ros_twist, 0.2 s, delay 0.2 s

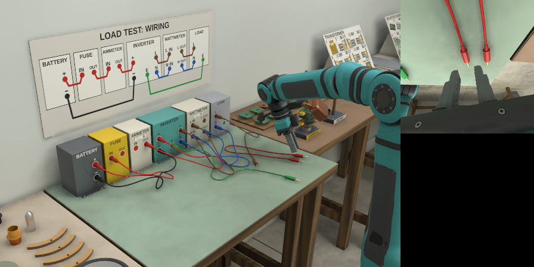R 420 -388 58, -42 -4 -91, 11 -99 0, 24. Camera 106 1005 742, 40 -82 -42, -90 -44 0

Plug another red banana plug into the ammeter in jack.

twist: {linear: {x: 0.001, y: 0.000, z: -0.103}, angular: {x: 0.00, y: 0.00, z: 0.00}}
gripper: {position: 0.024}
